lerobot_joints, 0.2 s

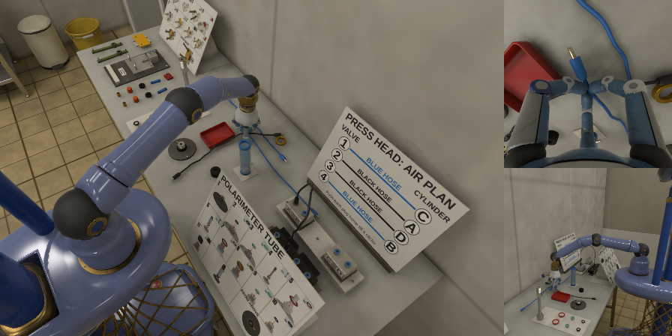R joints -16 73 6 49 -1 56 86, 658 218 28, 1 9 -100, 37 -93 -8, 6, tips 0 -11 132, 10 5 134, -10 4 133. Torso joints 593. Base. Camera 154 -491 982, 35 47 -81, 80 -60 0
{"j1.pos": -15.9, "j2.pos": 73.0, "j3.pos": 5.6, "j4.pos": 48.8, "j5.pos": -0.7, "j6.pos": 56.3, "j7.pos": 86.2, "grip.pos": 4, "thumb_x.pos": 0.0, "thumb_y.pos": -10.8, "thumb_z.pos": 132.4, "index_x.pos": 9.9, "index_y.pos": 5.2, "index_z.pos": 133.6, "middle_x.pos": -9.9, "middle_y.pos": 3.9, "middle_z.pos": 132.7, "t1.pos": 592.6, "forward.pos": 0.0, "left.pos": 0.0, "turn_left.pos": 0.0}

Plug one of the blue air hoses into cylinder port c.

{"j1.pos": -16.0, "j2.pos": 74.9, "j3.pos": 5.5, "j4.pos": 47.8, "j5.pos": -0.6, "j6.pos": 55.3, "j7.pos": 86.1, "grip.pos": 0, "thumb_x.pos": 0.0, "thumb_y.pos": -7.8, "thumb_z.pos": 130.3, "index_x.pos": 2.9, "index_y.pos": 2.2, "index_z.pos": 129.5, "middle_x.pos": -4.9, "middle_y.pos": 2.9, "middle_z.pos": 129.6, "t1.pos": 592.7, "forward.pos": 0.0, "left.pos": 0.3, "turn_left.pos": 0.0}
